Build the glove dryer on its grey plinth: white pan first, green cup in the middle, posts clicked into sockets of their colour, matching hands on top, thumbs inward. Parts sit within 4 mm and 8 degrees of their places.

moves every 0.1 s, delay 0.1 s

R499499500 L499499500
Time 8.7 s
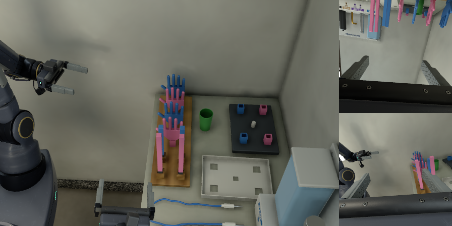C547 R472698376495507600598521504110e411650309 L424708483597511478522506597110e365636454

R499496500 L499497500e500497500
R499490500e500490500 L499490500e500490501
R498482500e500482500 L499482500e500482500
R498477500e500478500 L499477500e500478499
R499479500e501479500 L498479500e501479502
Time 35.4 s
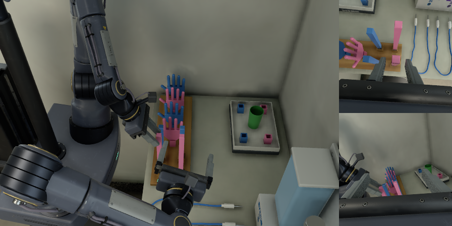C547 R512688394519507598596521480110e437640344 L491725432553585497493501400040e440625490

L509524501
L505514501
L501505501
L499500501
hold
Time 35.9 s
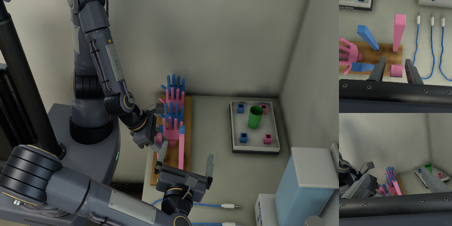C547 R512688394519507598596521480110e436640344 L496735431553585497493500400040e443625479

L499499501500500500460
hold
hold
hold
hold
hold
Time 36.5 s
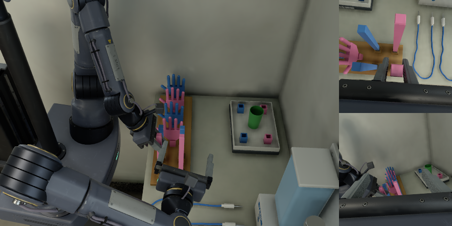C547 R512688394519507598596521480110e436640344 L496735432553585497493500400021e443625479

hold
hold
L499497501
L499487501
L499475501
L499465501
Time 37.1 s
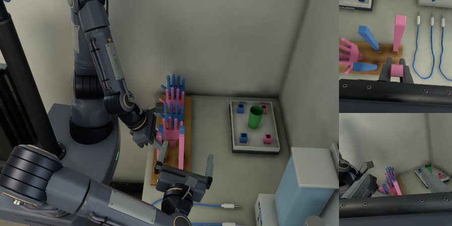C547 R512688394519507598596521480110e436640344 L495733432553585497493501400015e443625482

L500459502
L504452503
L508448505
L514446508
L519448512
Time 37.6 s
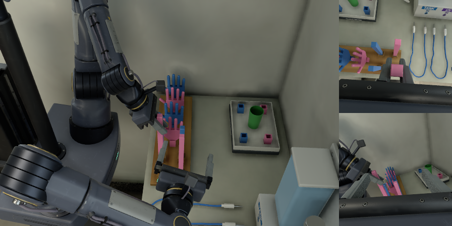C547 R512688394519507598596521480110e437640344 L497711433553585496493500400015e440627500

L526451515
L531456518
L537462519
L541467520
L545473521
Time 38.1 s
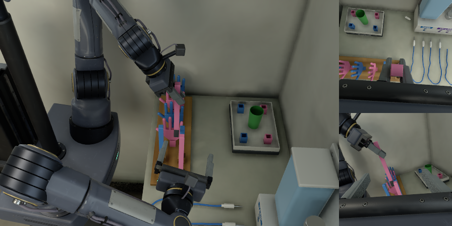C547 R512688394519507598596521480110e437640344 L512686440553585496493500400015e439628508

L548477520
L551482518
L552487516
L553493514
L554499514e527500469
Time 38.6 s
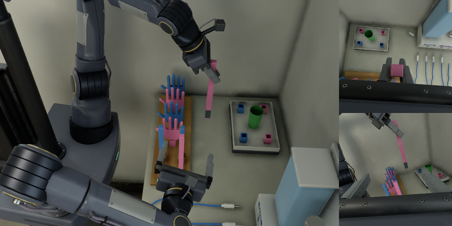C547 R512688394519507598596521480110e436640344 L538676449552585497493500400015e445627499

L553507516e530503471
L550512518
L546518524
L542522529
L536524534
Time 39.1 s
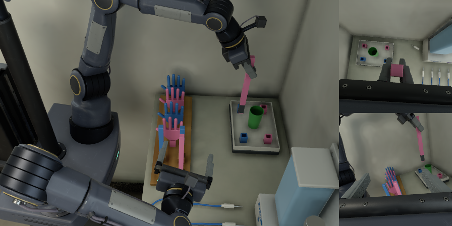C547 R512688394519507598596521480110e436640344 L566680458553585497493500400015e461629486

L533525538
L529525540
L527526541
L525527542
L523528542
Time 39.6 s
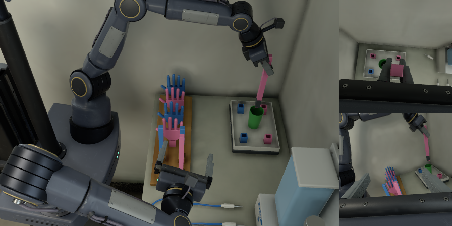C547 R512688394519507598596521480110e436640344 L584694477553585497493500400015e475636488

L522529542
L521531542
L518534539
L515536535
L511535526
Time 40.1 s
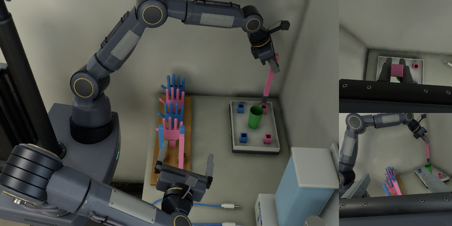C547 R512688394519507598596521480110e436640344 L596710499553585496493500400015e488647496

L506528514
L501516506
hold
hold
hold
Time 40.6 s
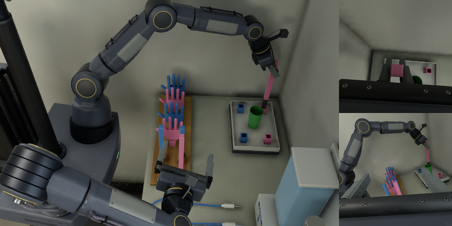C547 R512688394519507598596521480110e436640344 L600723507553585496493500400015e493653500

hold
hold
L499499499
hold
hold
L498499500
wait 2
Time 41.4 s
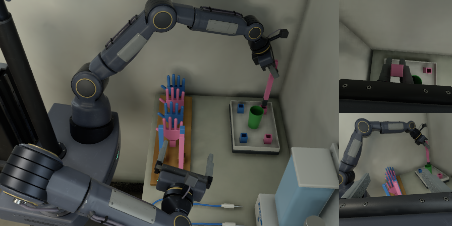C547 R512688394519507598596521480110e436640344 L600723506553585497493500400015e493653499

L499500500
L500503499
L500508499
L499512500
L498509500
hold
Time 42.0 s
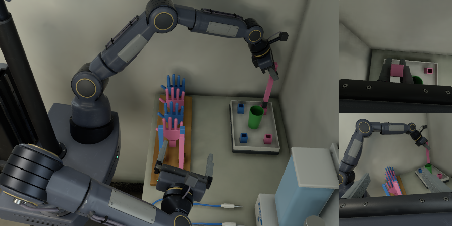C547 R512688394519507598596521480110e436640344 L600726506553585497493500400015e494654499

L499499500
hold
L499500500
L499505500
L498511500
L498514500
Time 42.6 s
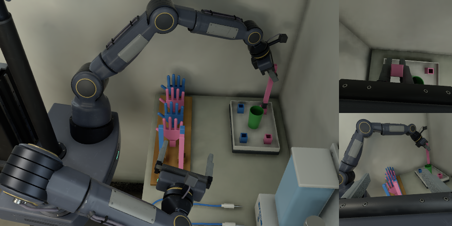C547 R512688394519507598596521480110e436640344 L600728506553585497493500400015e494654500

L499513500
L499511500
L499509500
L499512500
L499515500
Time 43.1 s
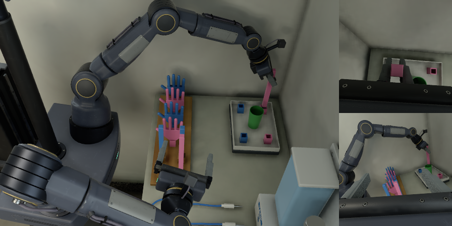C547 R512688394519507598596521480110e436640344 L600733506553585497493500400015e496656500

L499516500
hold
L499511500
L499506501
L499502501
L499498500
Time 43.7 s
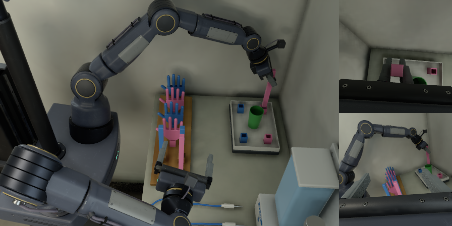C547 R512688394519507598596521480110e437640344 L600733506553585496493500400015e496656500

L499497500
hold
hold
L499497499500500500525
hold
hold
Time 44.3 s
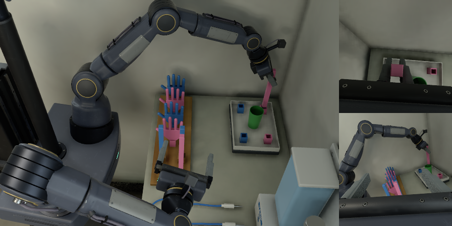C547 R512688394519507598596521480110e436640344 L600733506553585496493500400015e496656500

hold
hold
L498500501
L497498501
L493489501
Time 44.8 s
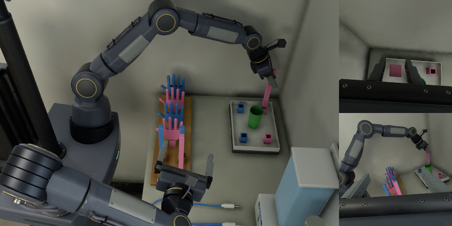C547 R512688394519507598596521480110e436640344 L600732506553585496493500400040e496656500

L485479501
L472475501
L459477501
L450481500500500499500
L446486498
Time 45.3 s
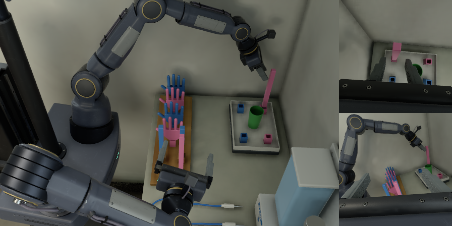C547 R512688394519507598596521480110e436640344 L587722507553584497493500400040e485646501

L444488495
L445489492
L445489486500500500500
L448489479
L453488471
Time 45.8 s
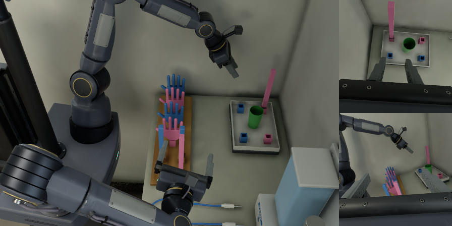C547 R512688394519507598596521480110e436640344 L561717504555584496493500400040e459632505

L459487463500500500500
L466486456
L472486452
L476487449500500500500
L478488448499500499500
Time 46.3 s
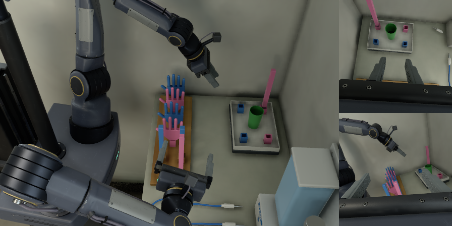C547 R512688394519507598596521480110e437640344 L540710482555583497493500400040e441629510

L478490448
L477491449
L473494449500500500500
L469497451
L465500454
